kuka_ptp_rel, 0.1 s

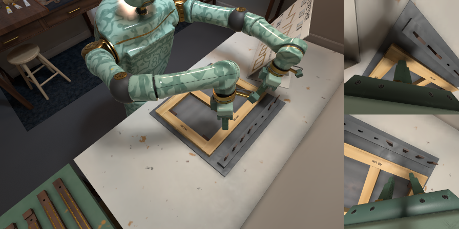R joints 125 15 -95 68 -119 105 -18, 683 -87 103, 20 1 -98, 59 -80 11, 40. L joints 114 16 -88 43 -119 122 12, 687 160 51, -16 -17 -97, 44 -90 9, 0. Torso joints 131. Base. Camera 835 -447 688, -44 36 -82, 70 71 -7

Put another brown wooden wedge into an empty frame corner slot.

R: PTP_REL {A1 0.34, A2 -0.16, A3 -0.67, A4 0.62, A5 0.70, A6 -1.71, A7 -8.27}
L: PTP_REL {A1 0.00, A2 0.04, A3 0.02, A4 0.12, A5 -0.01, A6 -0.01, A7 0.08}
L: GRIP(0.3)
